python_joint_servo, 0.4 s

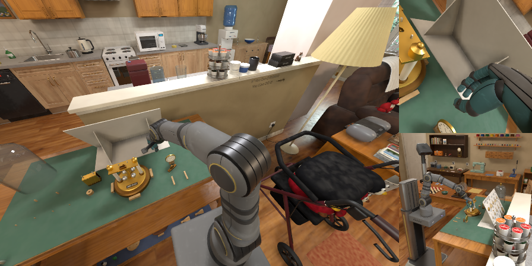R joints -4 6 17 110 -4 27 3, 486 173 163, 0 0 -100, 94 34 0, 11, tips 13 29 103, 20 53 105, 5 53 104. Torso joints 531. Base. Camera 16 129 659, 68 -27 -68, -37 -93 0
arm.servo_j([-0.068, 0.108, 0.302, 1.928, -0.069, 0.467, 0.060])
arm.gripper.move(0.011)
arm.move_thumb(0.013, 0.029, 0.103)
arm.move_index(0.020, 0.053, 0.105)
arm.move_middle(0.005, 0.053, 0.104)
torso.move(0.531)
base.move(0.000, 0.000, 0.000)

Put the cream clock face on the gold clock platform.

arm.servo_j([-0.129, 0.183, 0.138, 2.021, -0.398, 0.327, 0.517])
arm.gripper.move(0.019)
arm.move_thumb(0.012, 0.024, 0.105)
arm.move_index(0.020, 0.055, 0.106)
arm.move_middle(0.005, 0.055, 0.105)
